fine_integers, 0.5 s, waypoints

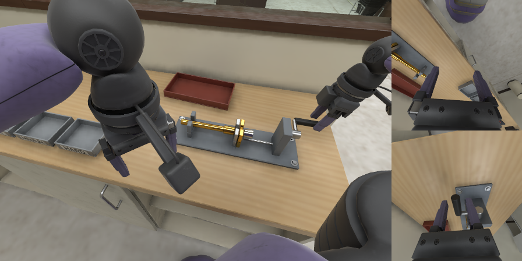R 219 -475 91, 11 11 -99, -71 71 0, 35. L 272 -55 189, 0 0 -100, 0 100 0, 68. Camera 110 -44 423, 55 -33 -76, -51 -86 0
21872,-47481,9125,-11445,27644,889,3500,27226,-5476,18872,6,-31394,-30,6800

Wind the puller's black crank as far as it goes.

22132,-47247,7131,-11447,27636,871,3500,27214,-5463,18867,7,-31404,-15,6800
